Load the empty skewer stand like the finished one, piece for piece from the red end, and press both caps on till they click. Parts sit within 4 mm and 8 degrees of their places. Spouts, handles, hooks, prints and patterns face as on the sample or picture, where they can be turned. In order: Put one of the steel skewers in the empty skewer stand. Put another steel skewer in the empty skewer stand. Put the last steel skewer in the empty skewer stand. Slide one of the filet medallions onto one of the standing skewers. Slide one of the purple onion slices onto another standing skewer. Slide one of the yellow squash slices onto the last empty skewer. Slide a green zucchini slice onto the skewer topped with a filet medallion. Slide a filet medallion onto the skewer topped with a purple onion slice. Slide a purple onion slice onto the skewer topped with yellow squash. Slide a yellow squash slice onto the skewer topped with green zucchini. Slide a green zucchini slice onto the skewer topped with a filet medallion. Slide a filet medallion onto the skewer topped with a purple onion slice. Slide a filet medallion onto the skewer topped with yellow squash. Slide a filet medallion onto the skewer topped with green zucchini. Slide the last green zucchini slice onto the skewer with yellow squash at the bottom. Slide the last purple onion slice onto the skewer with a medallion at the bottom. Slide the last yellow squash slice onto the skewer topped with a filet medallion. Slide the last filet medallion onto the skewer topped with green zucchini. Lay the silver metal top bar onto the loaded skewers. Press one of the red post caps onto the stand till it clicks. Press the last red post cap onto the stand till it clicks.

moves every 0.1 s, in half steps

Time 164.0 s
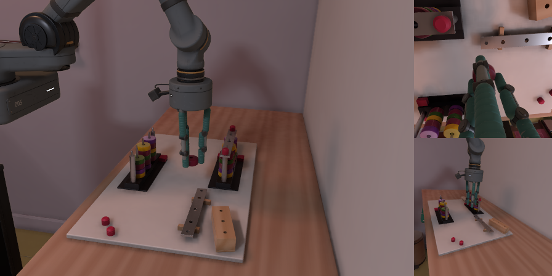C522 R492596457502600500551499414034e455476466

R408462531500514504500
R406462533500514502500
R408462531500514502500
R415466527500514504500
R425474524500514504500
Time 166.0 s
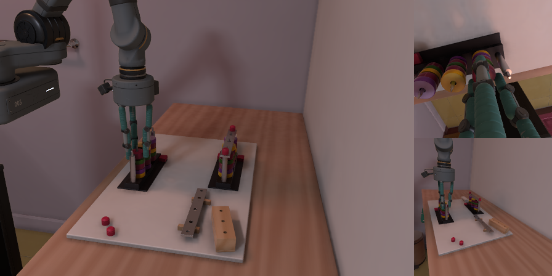C522 R455599470500600500535500406034e436470478

R500526498e514520495
R500520500
R500520500
hold
hold
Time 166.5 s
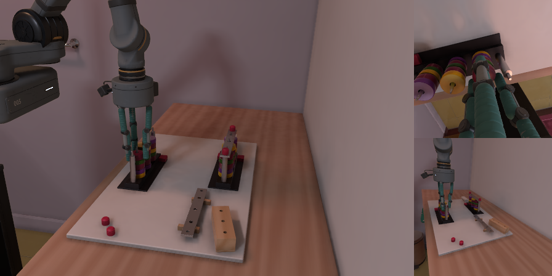C522 R455600470501600500535500406034e436471478

R500510500
R500502500500500502510
R500502500500500502508
R500502500
hold
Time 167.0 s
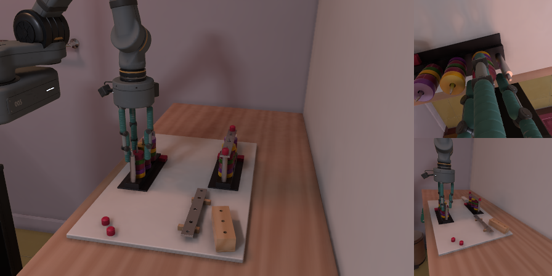C522 R455600470500600500535500406042e436471478

R500496500
R500482500
R500464500
R502436498
R510424491500500500503
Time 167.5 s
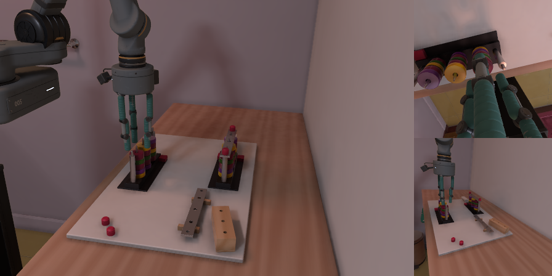C522 R456589470500600500535500406042e430465480

R534450468
R559488443500500500505
R574520428
R576534428
R570538430500498500500
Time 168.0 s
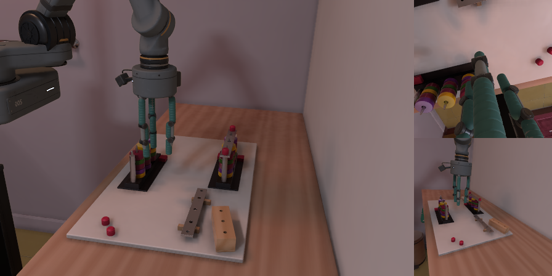C522 R470589455499600500534500406047e438468471

R568540432500498498504
R570542432
R572542432
R565540438500498498500
R555536447
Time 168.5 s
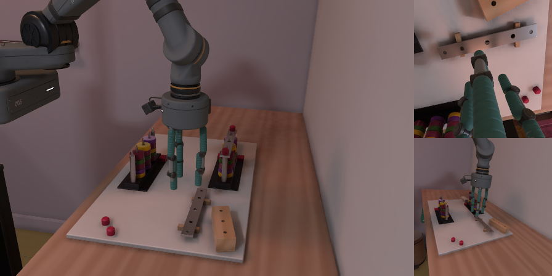C522 R490601436499600501536501407051e454482455

R538528464
R523520479498500496503
R510510491
hold
R500500500
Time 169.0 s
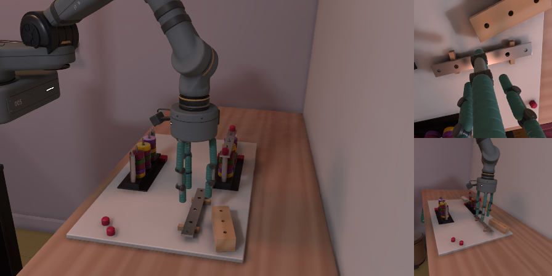C522 R494605432500600500536500407054e458487451

R500500500500500500500
hold
hold
R500516500
R500534500
R500546500
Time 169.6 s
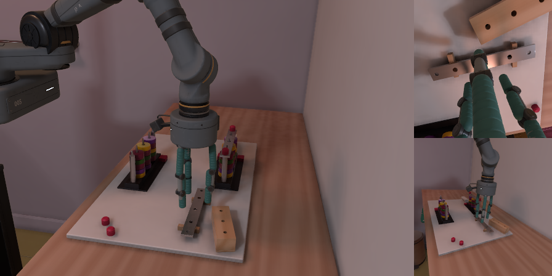C522 R494609432500600500536500407054e460490450

R500546500
R500532500
R500516500
R500506500
hold
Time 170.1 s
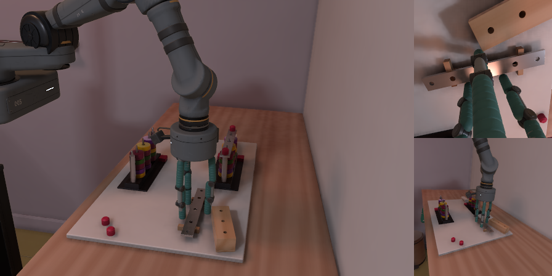C522 R494615432500600500536500407054e462495449

R500500500500498500500
R500500500500498500460
R500500500500500500460
R500500500500500500460
R500500500500500500460
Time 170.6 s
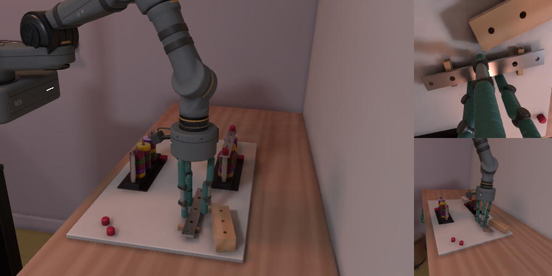C522 R494615432500600500537500407039e462495449

R500500500500500500461
hold
hold
hold
R500498500
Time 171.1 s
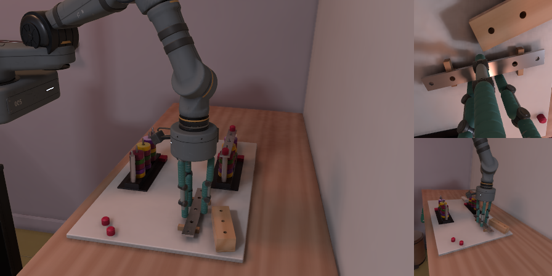C522 R494615432500600500537500407038e462495449

R498484500
R496466504
R485452521
R470446542e466452540
R457448562500502500500e459452554
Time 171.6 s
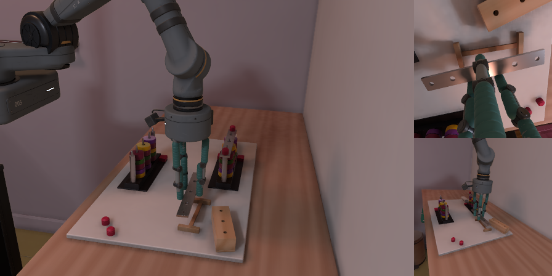C522 R490605438501600500536500407037e457486454

R446454575
R442458579
R442460581
R444460581
R444460581500502502500
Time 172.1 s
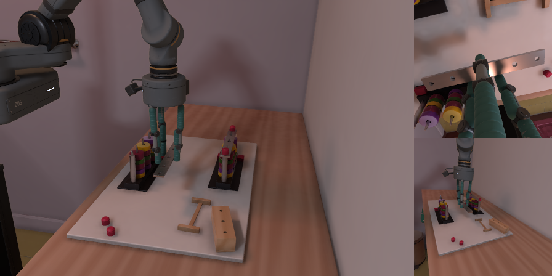C522 R476595457501600500536499407037e443473471

R442464581
R442468581
R446476577502502502500
R450484569
R465492548
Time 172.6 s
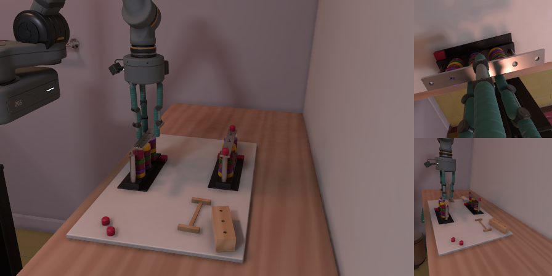C522 R460587480501600500534500406037e429464486

R480498529
R493500512
R498500504
hold
hold
R494506500
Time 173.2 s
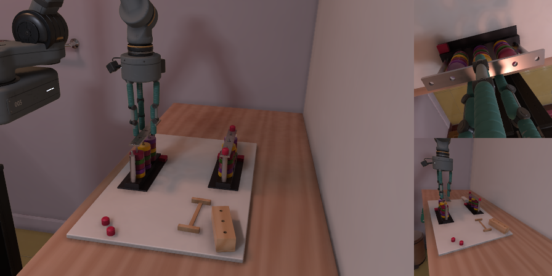C522 R458587482500600500534500406037e427463489

R488512503500498500500
R486514503
R490514501
R496514500
R500514500
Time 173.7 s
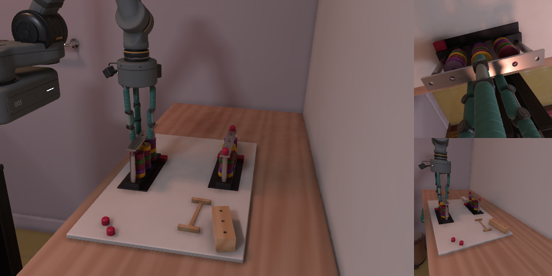C522 R456591483500600500535500406037e429465488

R500514500
R500516500
R500516500
R500516500
hold
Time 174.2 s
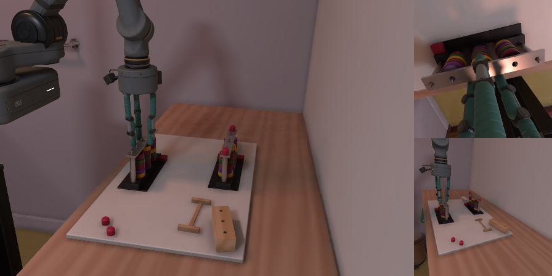C522 R456595483500600500535500406037e432467488

hold
R500504500
R500502500500500502510
R500500500500500500507
hold
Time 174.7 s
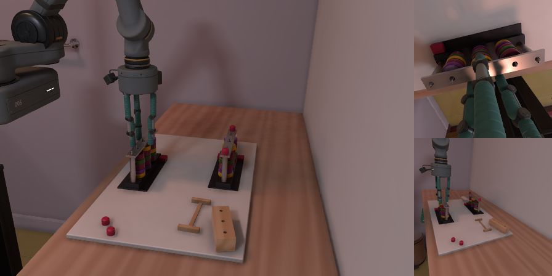C522 R456595483500600500535500406042e432467488

hold
R498498500
R500484500
R500470494
R498464468500504500500
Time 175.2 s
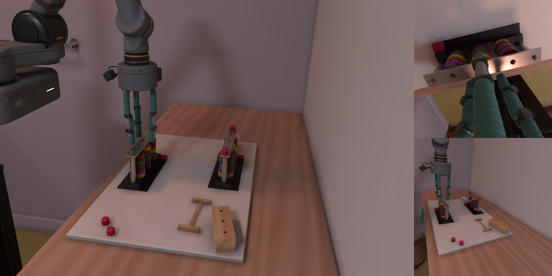C522 R456592482501600500535500406044e429465488

R494468436500506502496
R495482412500510502500
R496494400500512500494
R494500396500512500500
R494504396498510500497e509510437
